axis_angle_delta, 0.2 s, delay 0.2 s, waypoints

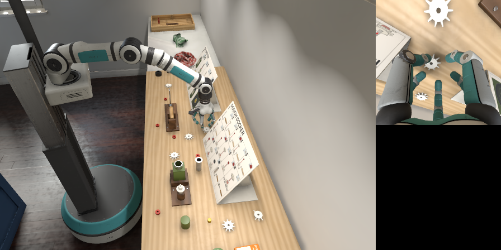R 729 -231 59, 0 0 -100, 58 81 0, 59, tips 0 -37 147, 36 -12 147, 22 30 146, -22 31 146, -36 -12 146. Base. Camera 271 -1272 1059, 24 70 -67, 94 -34 -2

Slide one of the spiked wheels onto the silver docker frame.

position: 0.7 -1.6 0.0; rotation: -0.13 -0.28 0.95 0.7; gripper: 5.9; thumb: 0.0 0.0 0.0; index: 0.0 0.0 0.0; middle: 0.0 0.1 0.0; ring: 0.0 0.0 0.0; little: 0.0 0.0 0.0
